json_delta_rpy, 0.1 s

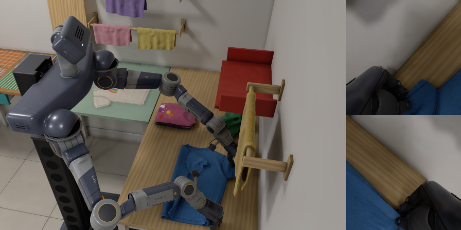R 622 -208 818, 1 0 -100, 100 -3 1, 0, tips 14 38 125, 22 50 126, 4 49 126, -13 47 122, -28 49 109. L 706 81 828, 4 -1 -100, -95 32 -4, 0, tips 16 -40 125, 22 -53 127, 2 -47 126, -13 -47 122, -27 -49 109. Base. Camera 591 -945 1982, -13 75 -64, 99 17 0

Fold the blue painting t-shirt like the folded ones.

{"right": {"position": {"x": -1.5, "y": 0.4, "z": 2.7}, "rotation": {"roll": 0.0, "pitch": -0.6, "yaw": -0.1}}, "left": {"position": {"x": -3.6, "y": 1.2, "z": 7.0}, "rotation": {"roll": 0.0, "pitch": -1.8, "yaw": 0.6}}}
